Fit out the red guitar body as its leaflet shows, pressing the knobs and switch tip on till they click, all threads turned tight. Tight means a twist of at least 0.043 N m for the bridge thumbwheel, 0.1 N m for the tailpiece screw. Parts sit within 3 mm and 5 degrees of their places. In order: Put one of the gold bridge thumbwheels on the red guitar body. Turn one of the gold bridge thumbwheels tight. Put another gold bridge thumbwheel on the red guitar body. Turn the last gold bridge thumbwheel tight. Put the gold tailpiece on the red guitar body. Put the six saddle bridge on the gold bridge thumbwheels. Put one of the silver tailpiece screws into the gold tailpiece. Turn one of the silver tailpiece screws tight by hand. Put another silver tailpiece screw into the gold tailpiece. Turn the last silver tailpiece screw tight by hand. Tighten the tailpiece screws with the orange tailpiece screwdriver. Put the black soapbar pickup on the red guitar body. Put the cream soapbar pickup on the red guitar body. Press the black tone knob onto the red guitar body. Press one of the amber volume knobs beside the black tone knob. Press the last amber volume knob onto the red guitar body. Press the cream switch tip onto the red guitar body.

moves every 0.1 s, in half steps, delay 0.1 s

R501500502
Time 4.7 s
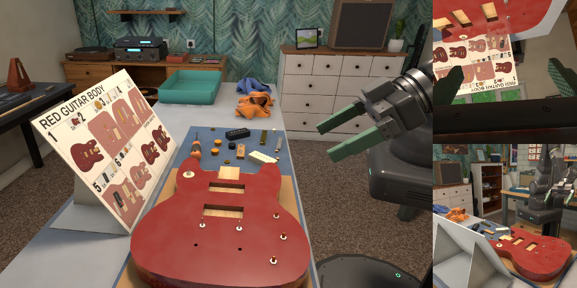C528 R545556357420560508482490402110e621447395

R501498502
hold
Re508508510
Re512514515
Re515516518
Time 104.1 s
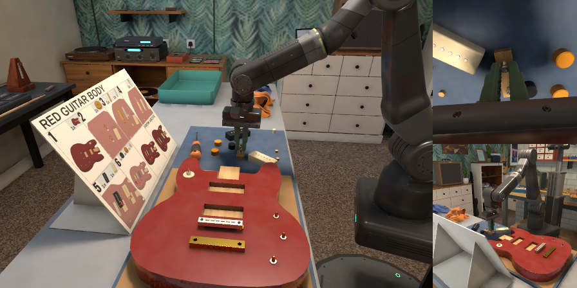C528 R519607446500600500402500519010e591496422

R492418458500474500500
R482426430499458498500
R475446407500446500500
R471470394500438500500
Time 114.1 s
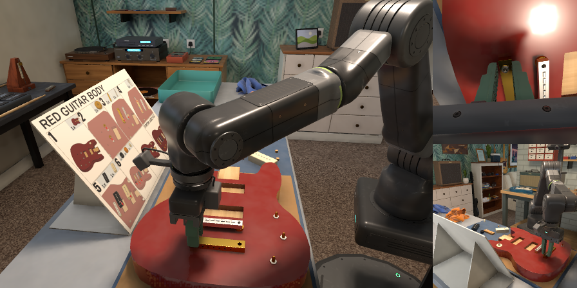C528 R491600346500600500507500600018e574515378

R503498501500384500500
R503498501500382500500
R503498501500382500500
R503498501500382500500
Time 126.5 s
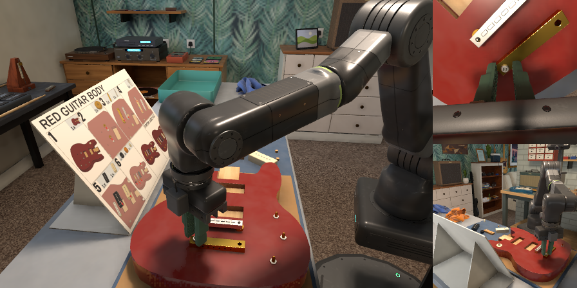C528 R491600346500600500571500430018e574515378

R503498501500394500500
R503498501500384500500
R503498501500382500500
R503498501500382500500
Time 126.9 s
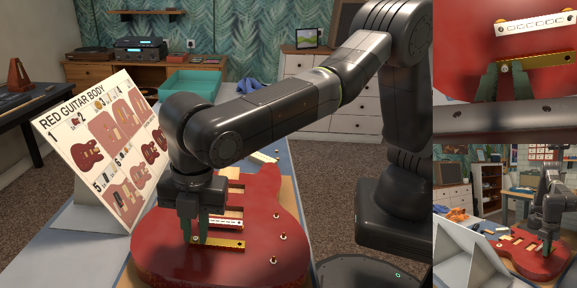C528 R491600346500600500600500493018e574515378

R503498501500384500500
R503498501500384500500
R503498501500382500500
R501498502500382500500
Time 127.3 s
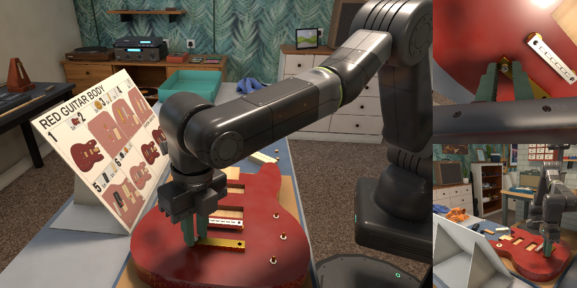C528 R491600346500600500568500573018e574515378

R501498502500382500500
R503498501500384500500
R503498501500384500500
R503498501500382500500
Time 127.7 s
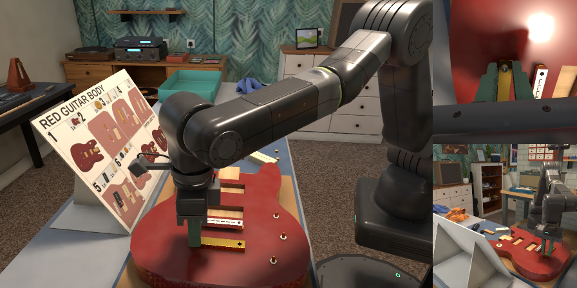C528 R491600346500600500486500599018e574515378

R503498501500382500500
R503498501500382500500
R503498501500382500500
R503498501500384500500
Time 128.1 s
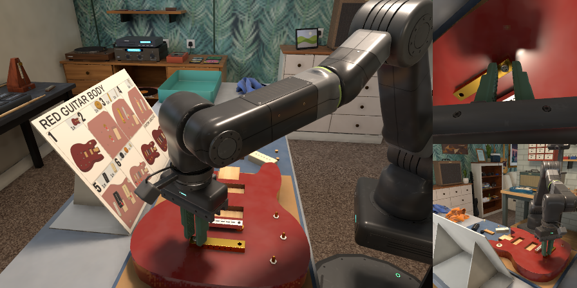C528 R491600346500600500414500550018e574515378

R502498499501384502500
R502498499501382502500
R503498501500382500500
R503498501500382500500
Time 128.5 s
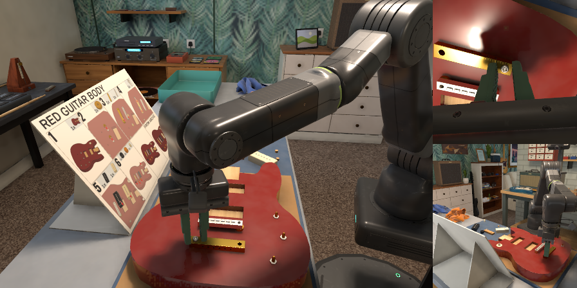C528 R491600345500600500407500465018e574515378

R503498501500382500500
R503498501500384500500
R501498502500410500482
R501498502500456500500
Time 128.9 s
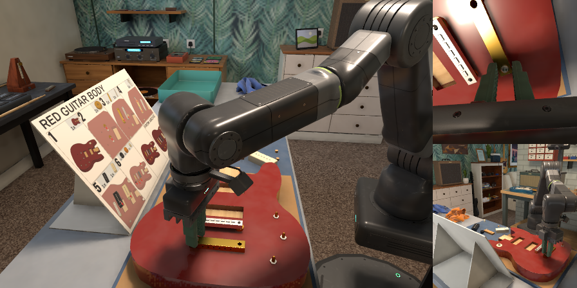C528 R491600346500600500469500405018e573515378

R503498501
hold
hold
hold
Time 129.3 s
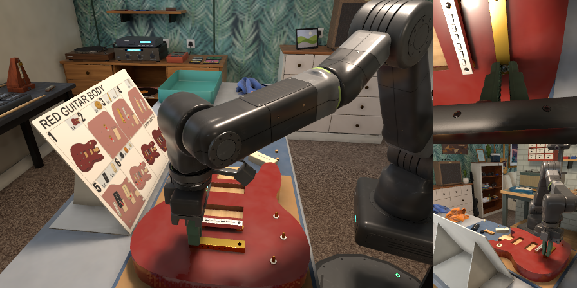C528 R491600346500600500488500401009e573515378

R503498501500528500500
R503498501500574500500
R503498501500606500500
R503498501501616502500
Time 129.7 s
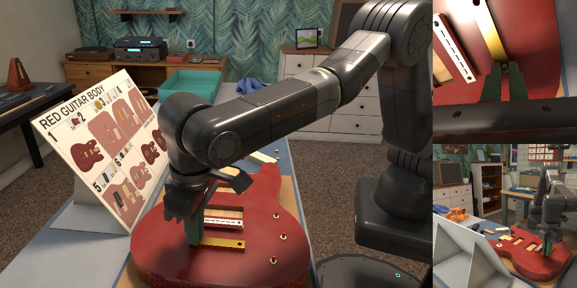C528 R491600346500600500453500412009e573515378

R503498501501616502500
R503498501500616500500
R503498501498618501500
R503498501500618500500
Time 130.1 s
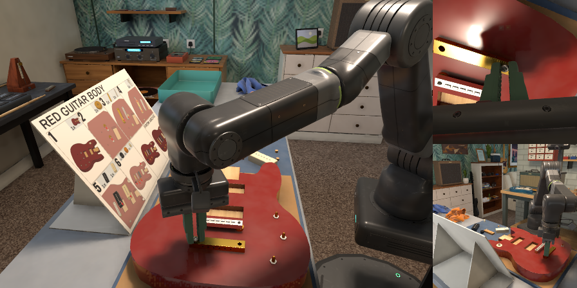C528 R491600346500600500402500481009e573515378

R502498499500618500500
R502498499500618500500
R502498499500618500500
R503496501500616500500
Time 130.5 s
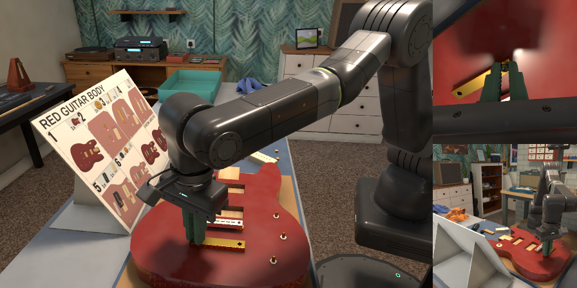C528 R491600346500600500424500565009e573515378

R503496501499616503500
R503496501499618503500
R503496501500618500500
R503496501500618500500
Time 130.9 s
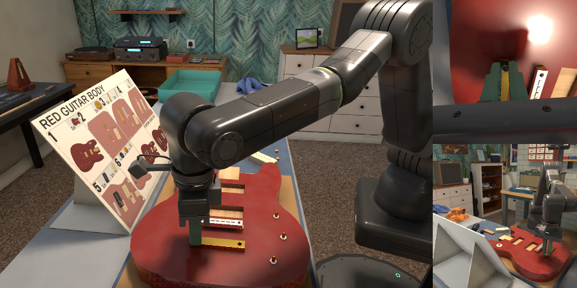C528 R491600346500600500503500600009e574515378

R503496501500618500500
R503496501500618500500
R503496501500616500500
R503496501500616500500
